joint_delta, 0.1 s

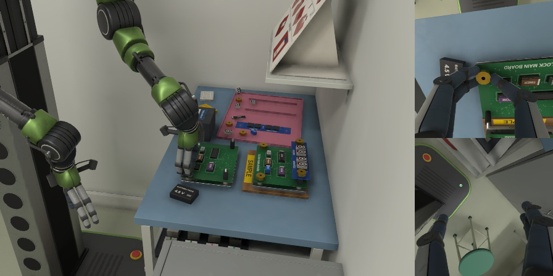R joints 1 -37 91 20 -71 31, 147 -205 783, 26 -13 -96, 70 -65 28, 126, tips 0 -75 146, 12 74 147, -12 74 147. L joints -45 17 53 -30 -93 -53, 412 -41 844, -2 -4 -100, 20 98 -5, 16, tips 0 18 145, 12 -16 147, -12 -14 147. Torso joints 827. Base. Camera 601 -958 1503, -13 85 -51, 99 16 2

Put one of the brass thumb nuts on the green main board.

Ri500500500m500500500 L482432594410668219485t500490497i500508497m500506498
